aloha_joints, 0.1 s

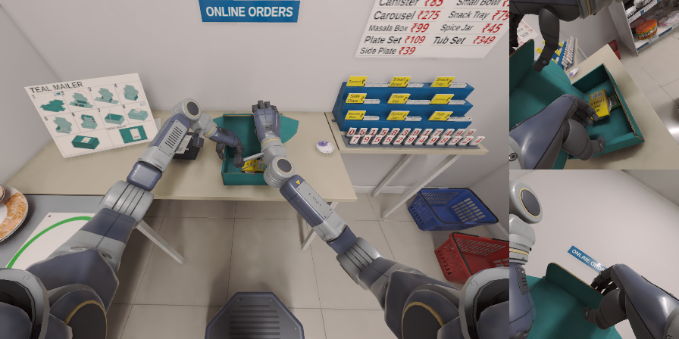R joints 15 33 -54 90 -54 -33 73, 647 -8 1100, 89 16 -44, 43 8 90, 31, tips 15 23 124, 21 70 125, 4 70 125, -13 71 121, -28 72 109. L joints 17 63 -45 50 72 -83 -62, 608 93 945, 0 1 -100, -18 98 1, 32, tips 15 -23 124, 21 -70 125, 4 -70 125, -13 -71 122, -27 -73 109. Torso joints 613. Base. Head 0 50. Camera 108 0 1470, 64 0 -77, 0 -100 0
[0.300, 1.093, -0.790, 0.873, 1.257, -1.449, -1.081, 0.33, 0.015, -0.023, 0.124, 0.021, -0.070, 0.125, 0.004, -0.070, 0.125, -0.013, -0.071, 0.122, -0.027, -0.073, 0.109, 0.259, 0.573, -0.945, 1.574, -0.947, -0.581, 1.273, 0.33, 0.015, 0.023, 0.124, 0.021, 0.070, 0.125, 0.004, 0.070, 0.125, -0.013, 0.071, 0.121, -0.028, 0.072, 0.109, 0.613, 0.000, 0.000, 0.000, -0.002, 0.874]

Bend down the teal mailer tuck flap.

[0.301, 1.077, -0.788, 0.857, 1.260, -1.435, -1.106, 0.35, 0.012, -0.021, 0.125, 0.021, -0.070, 0.125, 0.004, -0.070, 0.125, -0.013, -0.071, 0.122, -0.027, -0.073, 0.109, 0.292, 0.571, -0.974, 1.664, -0.806, -0.642, 1.130, 0.32, 0.015, 0.024, 0.124, 0.021, 0.070, 0.125, 0.004, 0.070, 0.125, -0.013, 0.071, 0.121, -0.028, 0.072, 0.109, 0.613, 0.000, 0.000, 0.000, -0.001, 0.874]
